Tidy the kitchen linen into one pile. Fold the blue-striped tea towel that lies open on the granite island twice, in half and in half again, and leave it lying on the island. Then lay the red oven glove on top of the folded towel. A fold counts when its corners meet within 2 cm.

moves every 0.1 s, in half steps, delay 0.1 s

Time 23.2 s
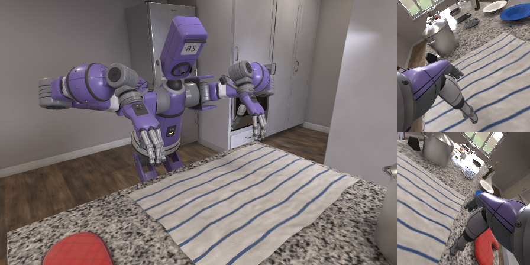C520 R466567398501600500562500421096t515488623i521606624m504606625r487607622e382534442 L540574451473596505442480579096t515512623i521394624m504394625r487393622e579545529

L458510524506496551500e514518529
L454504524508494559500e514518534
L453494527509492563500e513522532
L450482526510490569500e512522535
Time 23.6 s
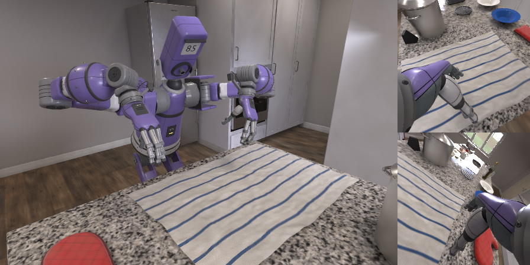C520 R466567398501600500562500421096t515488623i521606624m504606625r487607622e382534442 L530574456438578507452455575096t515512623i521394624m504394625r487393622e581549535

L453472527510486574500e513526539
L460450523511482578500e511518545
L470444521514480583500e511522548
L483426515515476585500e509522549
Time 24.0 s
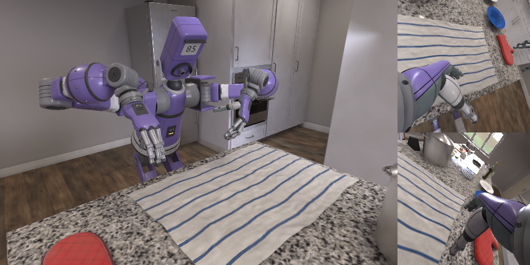C520 R466567398501600500562500421096t515488623i521606624m504606625r487607622e382534442 L520563461406534503476429566096t515512623i521394624m504394625r487393622e584553544

L499416510517472588500e507526550
L515408505519470592500e505520549
L532404499520470593500e503518550
L550402493522470597500e502516548
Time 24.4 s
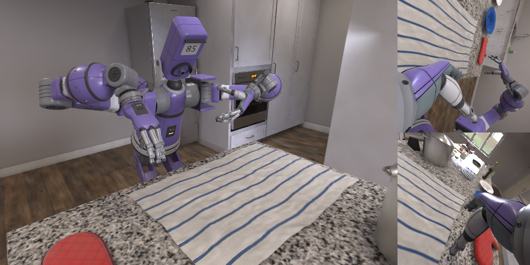C520 R466567398501600500562500421096t515488623i521606624m504606625r487607622e382534442 L522543461405473483514417554096t515512623i521394624m504394625r487393622e585557554

L562410485525470597500e500518542
L570418480528472598500e498516532
L571434474530474594500e498514523
L570454468535476594500e498512515
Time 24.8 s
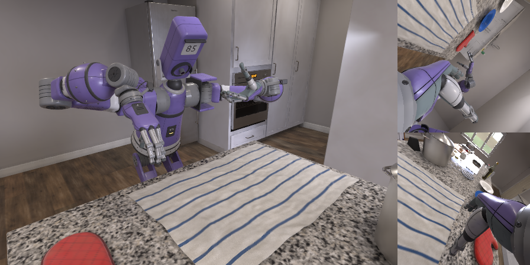C520 R466567398501600500562500421096t515488623i521606624m504606625r487607622e382534442 L538524456448427456557432546096t515512623i521394624m504394625r487393622e585560561

L561480462539480589500e499512506
L555506456544482586500e499510503
L551532457551484582500e499510503
L548556463559484576500e499508506
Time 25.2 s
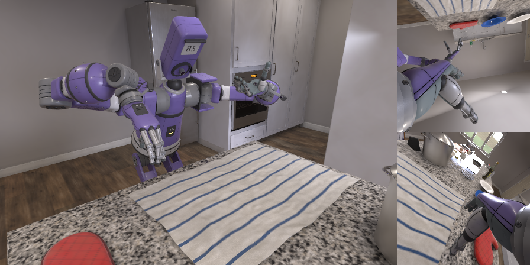C520 R466567398501600500562500421096t515488623i521606624m504606625r487607622e382534442 L552524447502429429584463539096t515512623i521394624m504394625r487393622e585562563

L550582474565482575500
L553598491568480571500e498502527
L557616509574478569500e496494535
L559628534577476567500e495492548
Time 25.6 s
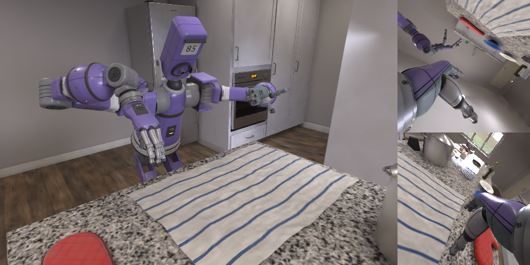C520 R466567398501600500562500421096t515488623i521606624m504606625r487607622e382534442 L564545443538481410591490540096t515512623i521394624m504394625r487393622e584563567

L559628560576472566500e492492559
L556622586573470565500e487490562
L543610603569470561500
L532600616568470559500
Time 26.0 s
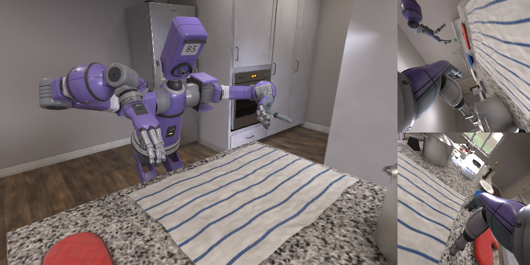C520 R466567398501600500562500421096t515488623i521606624m504606625r487607622e382534442 L575573460549545426582504557096t515512623i521394624m504394625r487393622e582561580

L518586623564472557500
L503566623557474554500
L491552618552478550500
L484536607546480544500
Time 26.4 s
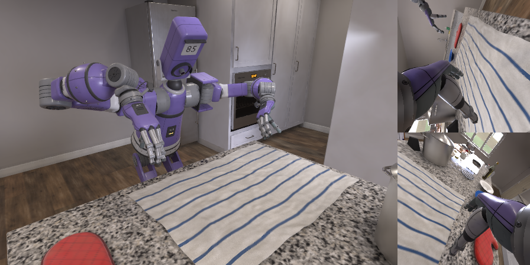C520 R466567398501600500562500421096t515488623i521606624m504606625r487607622e382534442 L576589486534586461568506573096t515512623i521394624m504394625r487393622e577558593

L480526597541484540500
L478516582534486533500
L478510570530488529500
L481504557524492523500
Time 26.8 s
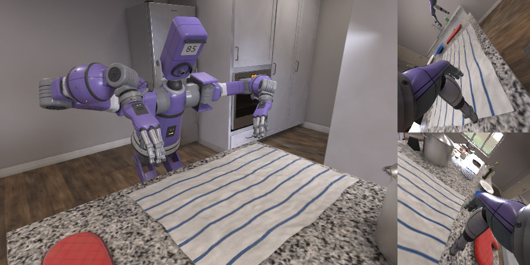C520 R466567398501600500562500421096t515488623i521606624m504606625r487607622e382534442 L571594505514598487559502581096t515512623i521394624m504394625r487393622e572556601

L484500543518494517500
L489500528512496511500
L493500516507498507500
hold
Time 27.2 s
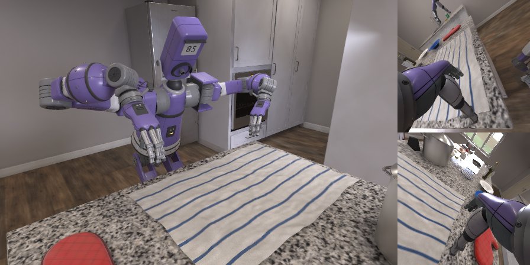C520 R466567398501600500562500421096t515488623i521606624m504606625r487607622e382534442 L568594512505600497556500583096t515512623i521394624m504394625r487393622e570555604

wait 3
L500500500
Li499500500m500509500r500502501
Li497500500m500530494r500525500
Li495500500m501553474r501555484
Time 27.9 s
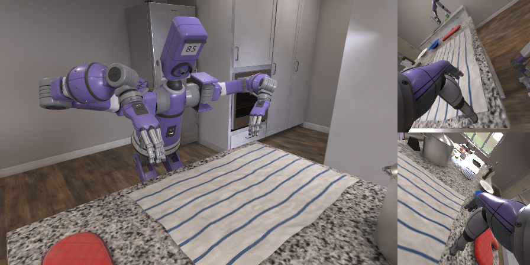C520 R466567398501600500562500421096t515488623i521606624m504606625r487607622e382534442 L568594512504600497556500583096t515512623i521394624m504399625r488395622e570555604

Li495500500m502550453r502559458
Lm502529457r502538446
Lr501511464
Lr501501484
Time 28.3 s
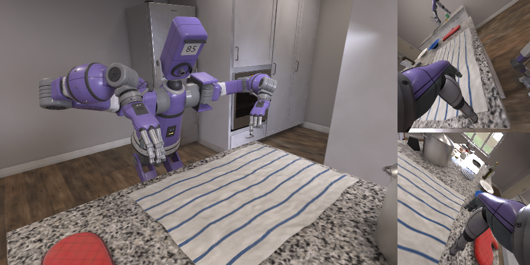C520 R466567398501600500562500421096t515488623i521606624m504606625r487607622e382534442 L568594512504600497556500583072t515512623i515395624m506455578r489460575e570555604

Lm500501498r501500495
hold
Rm500497500
Ri498500500m500480498r500487501
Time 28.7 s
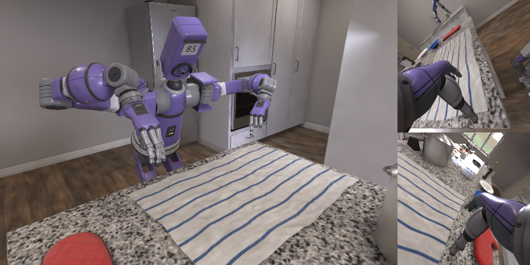C520 R466567398501600500562500421096t515488623i521606624m504606625r487607622e382534442 L568594512504600497556500583072t515512623i515395624m506456574r490460566e570555604

Ri496500500m501453483r500460494
Ri495500500m502444459r502439468
Rm502461454r503450451
Ri498500500m501485468r503476453
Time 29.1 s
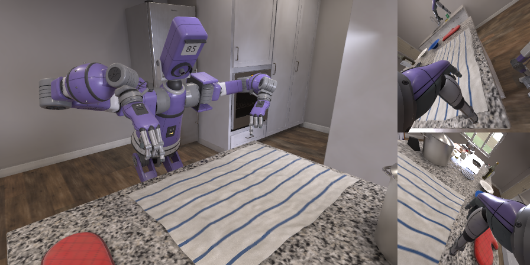C520 R466567398501600500562500421075t515488623i517605624m505550597r488552603e382534442 L568594512504600497556500583072t515512623i515395624m506457574r490460566e570555604

hold
Rm500500496r500500491
Rr500500498
Rr500500499
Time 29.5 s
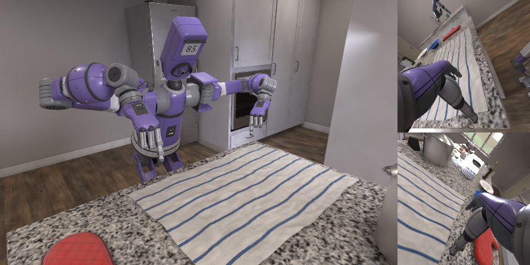C520 R466567398501600500562500421072t515488623i515605624m506544575r490540567e382534442 L568594512504600497556500583072t515512623i515395624m506457574r490460566e570555604

R498502501
R494504501499496503500
R488508503501492506500e494496506
R482512504501488509500e492492510
R475514506501486509500e489498512
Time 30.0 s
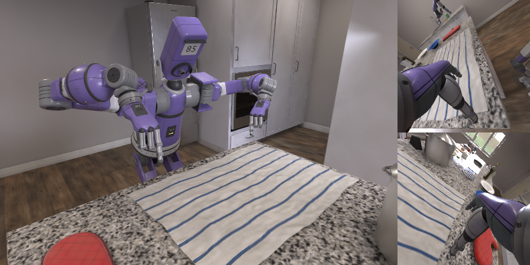C520 R465568398498600501564502424072t515488623i515606624m506544574r490540566e381534443 L568594512504600497556500583072t515512623i515395624m506457574r490460566e570554604

R470518509502484511500e484506512
R466522509503480512500e482508513
R464524511504476514500e483502515
R464526513506472513500e482506516
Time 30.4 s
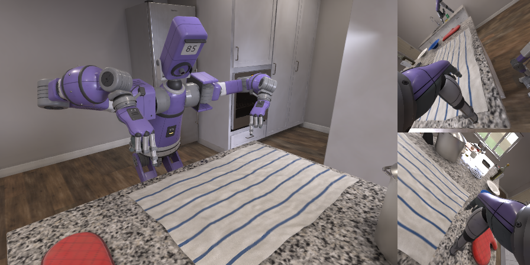C520 R458572400490600501573508432072t515488623i515606624m506544574r490540566e377536446 L568594512504600497556500583072t515512623i515395624m506457574r490460566e570554604

R464528518506468510500e480510517
R465532519505466508500e478512518
R468532520504464507500e482514516
R471534525506462506500e482516516
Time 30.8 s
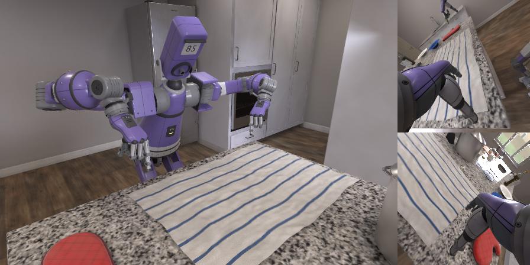C520 R451578403483599501586515451072t515488623i515606624m506544574r490540566e373538449 L568594512504600497556500583072t515512623i515395624m506457574r490460566e570554604

R476536526508460502500e482516516
R480536529507458500500e484520512
R485534528505458497500e488528507
R491532527504458495500e490526506
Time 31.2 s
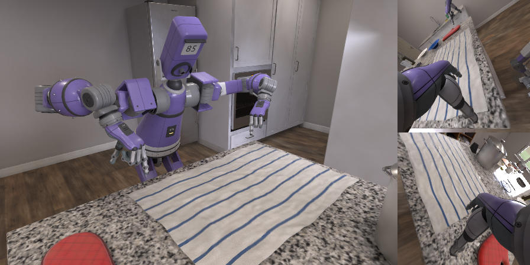C520 R446585409482598500596517478072t515488623i515606624m506544574r490540566e369543452 L568594512504600497556500583072t515512623i515395624m506457574r490460566e570554604

R498530527505458492500e490524506
R502528527504460491500e494526501
R504524526503462489500e496524500
R507522522500464488500e497522499
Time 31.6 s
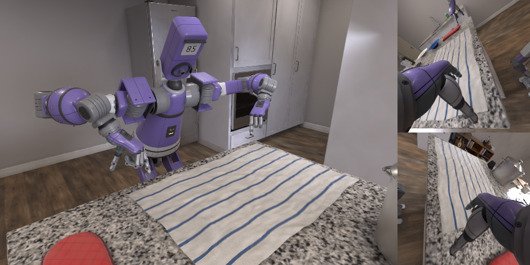C520 R446591414489599497599511508072t515488623i515606624m506544574r490540566e368547453 L568594512504600497556500583072t515512623i515395624m506457574r490460566e570554604

R508518521500468488500e497520499
R510514520501472490500e499514498
R508512516499478491500e501512497
R506510513500482493500e501512497
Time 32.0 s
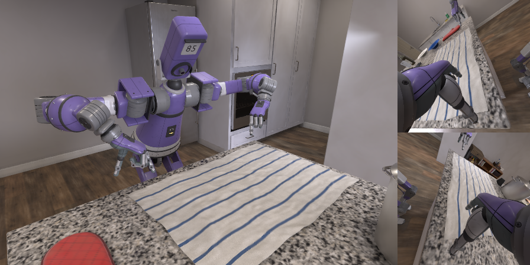C520 R448595418497600496596504529072t515488623i515606624m506544574r490540566e368551453 L568594512504600497556500583072t515512623i515395624m506457574r490460566e570554604

R505506508500486493500
R503504505500492496500
hold
hold
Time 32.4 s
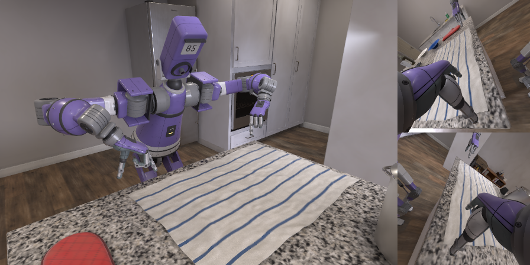C520 R449596420502600495593500537072t515488623i515606624m506544574r490540566e368551453 L568594512504600497556500583072t515512623i515395624m506457574r490460566e570554604

hold
R500502500
hold
R500500500
hold
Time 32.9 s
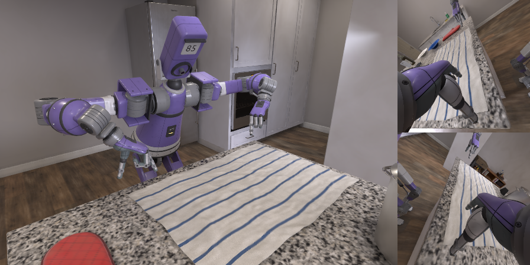C520 R449596420502600495593500537072t515488623i515606624m506544574r490540566e368551453 L568594512504600497556500583072t515512623i515395624m506457574r490460566e570554604

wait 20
R500506500t500505501i500495501 L500506500t500495502i500511502
R499510498500498500500t500511502i500490502 L501512502t500489502i500517502
R497512499t500512501i500488501 L499514503499500498500t500489501i500516501
R499512498t500513500i500487500 L499514503t500488500i500511500
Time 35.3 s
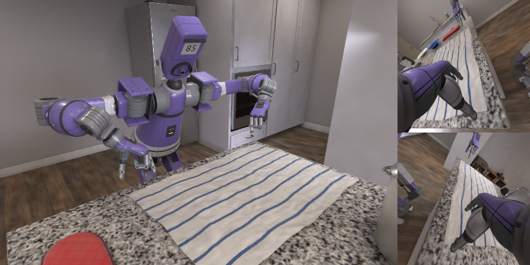C520 R449598420502600495593500538057t515498625i516596626m506544574r490540566e368551453 L568595513505600497556500583054t515503625i515410626m506457574r490460566e570554604

R497512499t500510500i500489500 L499516503t500490500i500511500
R499512498t500511500i500488500 L499516503t500489500i500512500
R497514499497500499500t500513500i500488500 L499516503t500489500i500511500
R499514498t500511500i500488500 L501514502499502498500t500490500i500511500
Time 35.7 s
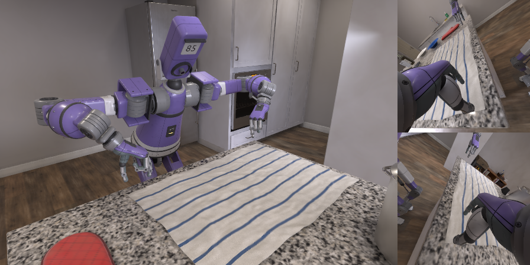C520 R449600420502600494593500538035t515512625i516580625m506544574r490540566e367551453 L568599513505600497556500583034t515490625i515424626m506457574r490460566e569554605

R497514499t500510500i500488500 L501514502t500490500i500506500
R499512498t500509500i500495500 L499514503t500491500i500505500
R499512498t500504500 L499516503t500495500i500502500
R499512498t501508498i501489498m500500499r500500499 L499516503t500493498i501511497m500500499r500500499
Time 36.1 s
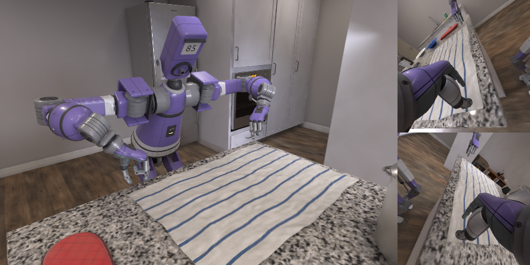C520 R448603419502600494593500538020t515523625i516571626m506544574r490540566e367551453 L568602514506600496557500582020t515479625i515431626m506457574r490460566e569554606

R497514499t500501500i499498500m500499500r500501500 L501516502499500498500t500498500i500501500m500500501r499500500
R497514499t500506499i500495499 L501514502t500497499i500502499m500500501
R499514498497498499500t501516496i501488496m500500497r500500498 L499514503t501489498i501508498m500500498r500500498
R499514498t499500500i499502500m500501500r500499500 L499514503t500499500i500499500m500499500r500500501
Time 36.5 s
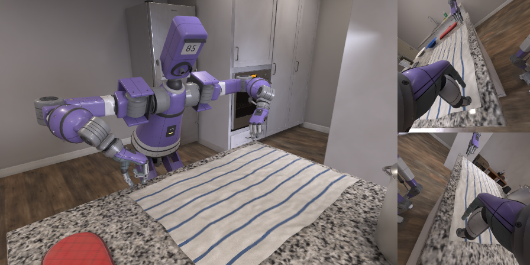C520 R448606419503600493592500538007t516531623i516562624m506543573r490541566e367551454 L568605514506600496557500582012t516473623i516437624m506457574r490460565e568554606

R497512499 L499516503500502500500i499495501
R497512499t499490502m500500502r500500501 L501516502499502498500m500500501
R499512498 L501514502
R500514500 L499514503
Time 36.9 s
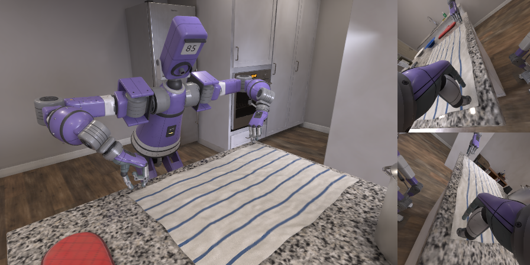C520 R448608419503600493592500539015t515525624i515568625m506544574r490540566e367551454 L568608514507600495558500582016t515475624i515432625m506456574r490460566e568554607

R500514500 L499516503
R500514500 L501516502
R499514498 L500514500
R500514500 L500514500
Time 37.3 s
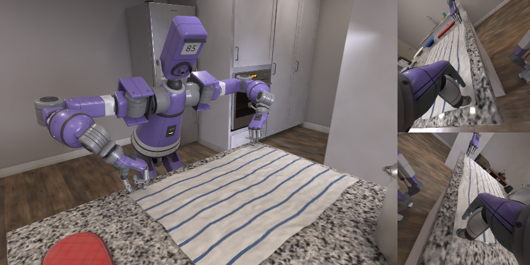C520 R448611419503600493592500539016t515525624i515568625m506544574r490540566e367552453 L568611515507600495558500582016t515475624i515432625m506456574r490460566e568554607

R500514500 L500514500
R500514500 L500514500
L500510500
hold
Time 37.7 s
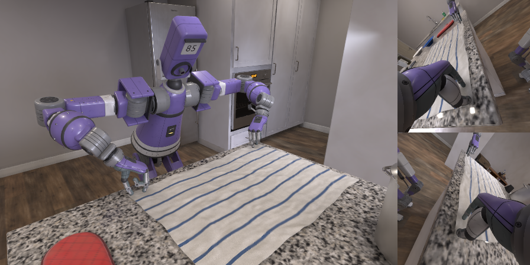C520 R448613419503600492592500538016t515525624i515568625m506544574r490540566e367552453 L568613515507600495558500582016t515475624i515432625m506456574r490460566e568554606

R500506500
Rt501503500i501498500
Rt501507499i501494499m500500498r500500498 Lt500498500i500501500
R501506502500500500500t501513497i502489497m500500497r500500497 L499504498t500495500i500504500
R503506501t501514496i502486496m500500497r500500497 L498504497
R503506501t501511497i501489497m500500497r500500497 L497504495i500504500
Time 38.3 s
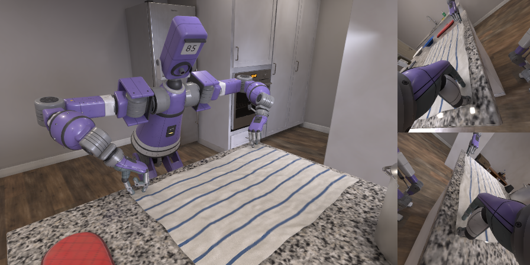C520 R448613419503600492592500538003t515534622i516561623m506544572r490540563e367552453 L568613515507600495558500582013t515472624i515433625m506457574r490460566e568554606

R506504501m500500497r500500497 L498506497t500496500i500504500
R504504502t501504500i501495499m500500497r500500497 L498506497i500504500
R504502502t501503500i501496500m500500497r500500497 L498506497t500497500i500504500
R506504501t501504499m500500497r500501497 L497506495t500497500i500504500
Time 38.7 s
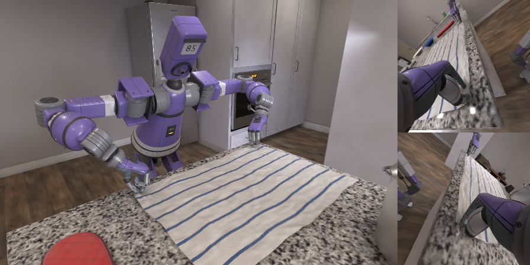C520 R449614419503600492592500538000t516541621i517553622m506544568r490540560e368552453 L567613514507600495558500582006t515468624i515437625m506457574r490460566e569554606

R506504501t501505499i501495499m500500497 L498508497t500497500i500504500
R506506501t500506498i500495498m500500497r500501498 L498508497500500500500t500496500i500504500
R504506502i500495498r500501499 L498508497i501504500
R504506502t501507498i500495498m500501498 Lt501496500i501504500
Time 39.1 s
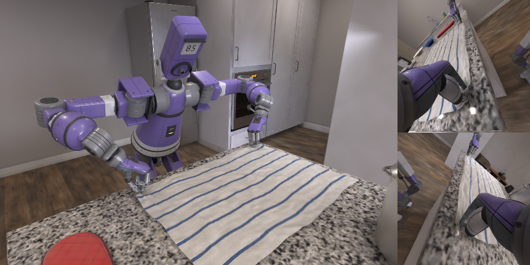C520 R449614419503600492592500538000t515541621i517551622m506544565r490541557e368552452 L567613513507600494558500582000t514465624i516442625m506457574r490460566e569555605

Rr499501499 Lt501496500i501504500
Rm500501499r499501499 Li500505500
R501504502i501494498 L501506502t500496500
R501494502 L499498503t500496500i501506499
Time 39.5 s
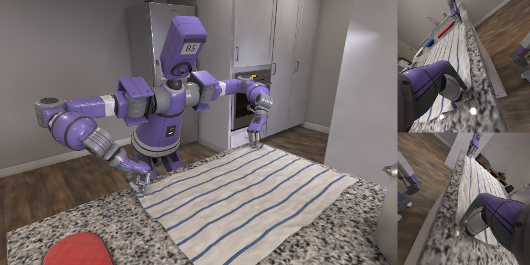C520 R450614420503600492592500538000t515542621i517552622m506545563r489543556e368552452 L566613512507600494558501582000t515462624i516445626m506457574r490460566e569555605

R502480503 L498484501t500495500i501507498
R502462503t501507498 L497462499t500494500
R502448503i501493498 L494446499i501504499
R502442503t502508498 L494442499t501490497i501510497r500500499
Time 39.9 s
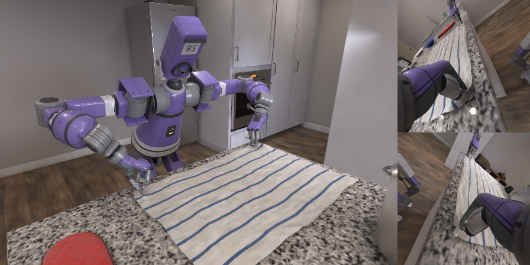C520 R450608420503600492592500538000t515542622i517552623m506545563r489543556e367551453 L566608513507600495558500582000t514461626i516446626m506457574r490460566e569554606

R503444505t500497503i499503503m500499511r501497510 L494444499t502484494i503517494m500500497r500500497
R502452503t500498502i499502502 L494454499t503480492i504521492
R500466504t501500502i500499502 L497466499m500500497r500500497
R501482502t501502500i501497500 L497482499t502479492m500500497r500500497
